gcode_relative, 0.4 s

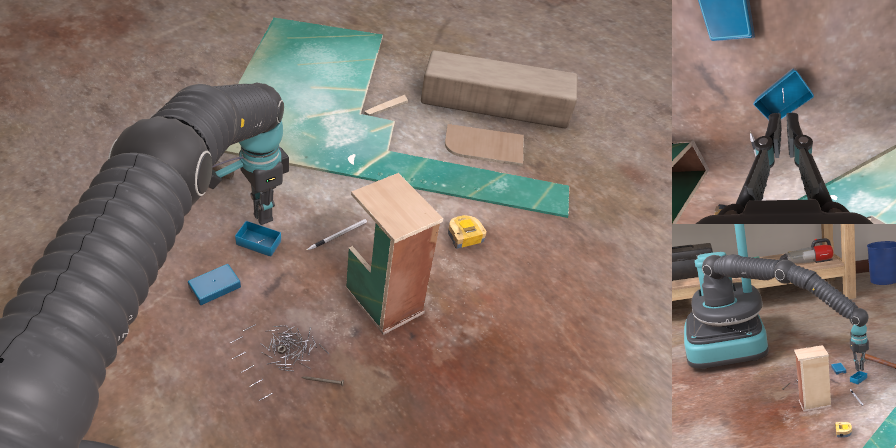R 591 545 73, -1 -1 -100, 3 100 -1, 6. Camera 188 -277 982, 39 58 -72, 84 -54 3

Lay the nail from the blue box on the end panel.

G91 G1 X0.9 Y1.5 Z-1.6 A0.2 B-0.1 C0.2 S8.2
